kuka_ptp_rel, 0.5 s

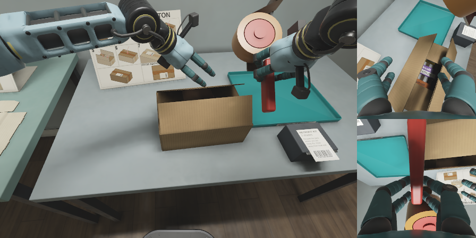R joints 112 66 -87 126 -100 86 151, 486 -226 290, 57 0 -82, 0 100 0, 15, tips 19 -15 130, 19 16 131, -19 15 131, -19 -16 131. L joints 107 27 -98 92 -80 47 -82, 556 -51 251, 35 -57 -74, -85 -53 0, 95, tips 19 56 131, 19 -55 131, -19 -56 131, -19 56 131. Torso joints 615. Base. Head 0 52. Camera 129 -1 549, 62 0 -79, 0 -100 0

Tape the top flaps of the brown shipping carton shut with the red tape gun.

R: PTP_REL {A1 -0.08, A2 0.11, A3 -0.04, A4 -0.11, A5 -0.03, A6 -0.13, A7 -0.18}
R: GRIP(0.2)
L: PTP_REL {A1 -0.06, A2 -0.23, A3 -0.01, A4 -0.27, A5 0.04, A6 0.03, A7 -0.07}
L: GRIP(95.1)
SET_base({forward -35.8, left 110.9, turn_left -1.76})
